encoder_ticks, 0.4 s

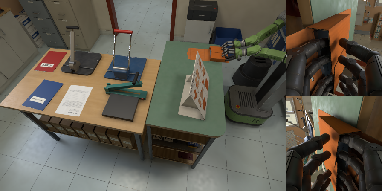R joints -36 -62 86 45 -72 -33 -81, 495 -44 41, 92 8 -39, -38 -7 -92, 13, tips 18 -14 146, 18 15 146, -18 15 147, -18 -15 146. L joints -35 -52 62 68 -58 -35 -96, 492 54 39, 92 -7 -38, 38 -4 92, 13, tips 18 15 147, 18 -14 147, -18 -15 147, -18 15 146. Torso joints 774. Base. Camera 882 1388 1075, 18 -58 -79, -97 -22 -6
1641,1348,3025,2558,1231,1673,1121,13,18,-14,146,18,15,146,-18,15,147,-18,-15,146,1654,1452,2753,2819,1391,1649,961,13,18,15,147,18,-14,147,-18,-15,147,-18,15,146,774,0,0,2048

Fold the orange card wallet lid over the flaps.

1583,1275,2987,2685,1279,1607,1128,13,18,-14,146,18,15,146,-18,15,147,-18,-15,146,1595,1385,2739,2903,1393,1585,1012,13,18,15,146,18,-14,147,-18,-15,147,-18,15,146,769,0,0,2048
